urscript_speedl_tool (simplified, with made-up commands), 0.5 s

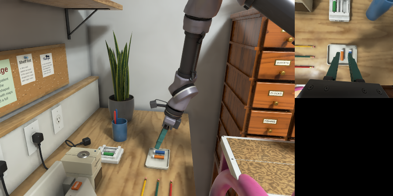R 50 438 735, -33 94 7, 20 0 98, 26. Camera 508, 0 32 95, 100 -1 0

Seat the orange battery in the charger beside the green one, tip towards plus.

speedl(in_tool([-0.030, -0.011, 0.071, 0.04, 0.00, -0.10]), a=5)
rq_move(172)
